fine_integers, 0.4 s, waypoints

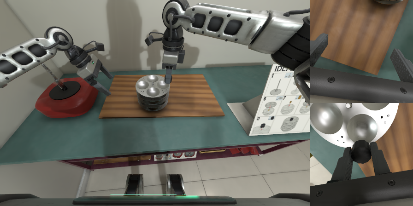R 482 -58 186, 0 0 -100, 98 -19 0, 31. L 492 212 144, 7 -41 -91, -98 -18 0, 110. Base. Head 0 50. Camera 117 0 453, 64 0 -77, 0 -100 0
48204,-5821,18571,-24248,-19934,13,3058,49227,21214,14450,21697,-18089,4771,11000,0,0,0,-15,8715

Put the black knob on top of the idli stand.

48927,801,18263,-24251,-19943,-78,1,49221,21223,14456,21720,-18068,4762,11000,17,-2,4,-20,8709
